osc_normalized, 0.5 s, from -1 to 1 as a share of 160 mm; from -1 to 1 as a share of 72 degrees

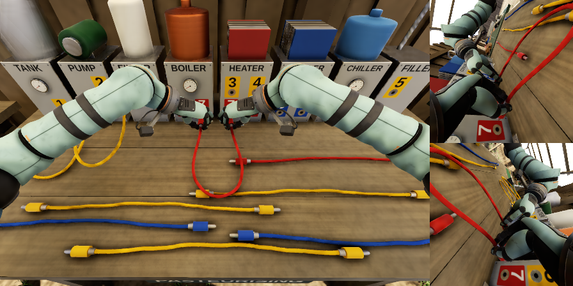R 643 -44 63, 38 13 -92, 3 99 15, 7, tips 12 29 105, 19 45 106, 3 51 105. L 644 39 61, 38 -13 -92, -3 99 -15, 7, tips 13 -28 104, 18 -46 105, 4 -50 106. Base. Head 0 27. Camera 252 0 392, 70 0 -71, 0 -100 0

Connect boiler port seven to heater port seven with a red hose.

[0.100, 0.000, -0.073, 0.001, -0.003, 0.000, 1.00, 0.000, -0.013, 0.012, 0.000, 0.008, 0.006, -0.001, 0.005, 0.006, 0.098, -0.002, -0.071, 0.005, -0.002, -0.004, 1.00, 0.000, 0.000, 0.000, 0.000, 0.000, 0.000, 0.000, 0.000, 0.000, 0.000, 0.000, 0.000, 0.000, 0.000]
